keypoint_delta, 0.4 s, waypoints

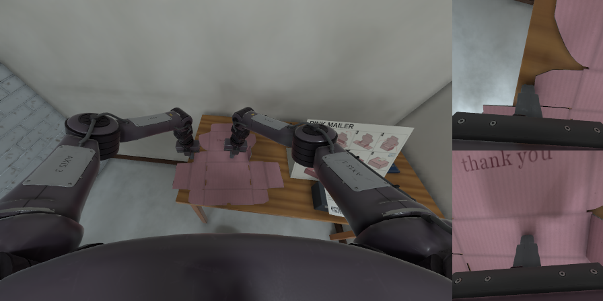R 32 697 451, -15 99 0, 99 15 1, 0. L -188 700 446, -1 100 0, 100 1 1, 0. Base. Head 0 55. Camera 712, 0 82 57, 100 0 0

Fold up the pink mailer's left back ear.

R500509499496499500504500500 L500497500513499501504501501 B500500500 E499500
